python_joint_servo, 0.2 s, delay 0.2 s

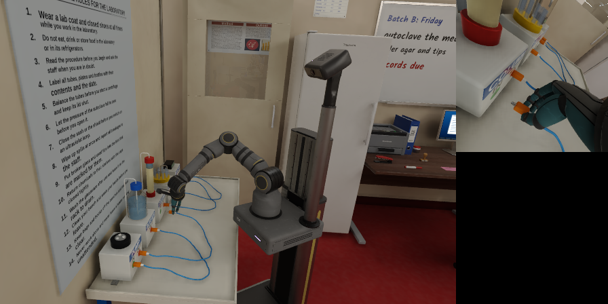R joints -105 -60 -117 105 92 -82 -22, 406 -269 55, 22 -3 -98, -64 -76 -12, 8, tips 12 28 104, 21 49 105, 5 48 105. Torso joints 517. Base. Camera 804 912 813, -47 -82 -34, -87 48 5
arm.servo_j([-1.839, -1.055, -2.047, 1.827, 1.598, -1.423, -0.382])
arm.gripper.move(0.008)
arm.move_thumb(0.012, 0.028, 0.104)
arm.move_index(0.021, 0.049, 0.105)
arm.move_middle(0.005, 0.048, 0.105)
torso.move(0.517)
base.move(0.000, 0.000, 0.000)

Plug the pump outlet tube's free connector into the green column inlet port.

arm.servo_j([-1.893, -1.101, -2.062, 1.689, 1.581, -1.419, -0.480])
arm.gripper.move(0.000)
arm.move_thumb(0.014, 0.043, 0.099)
arm.move_index(0.019, 0.041, 0.102)
arm.move_middle(0.004, 0.042, 0.102)
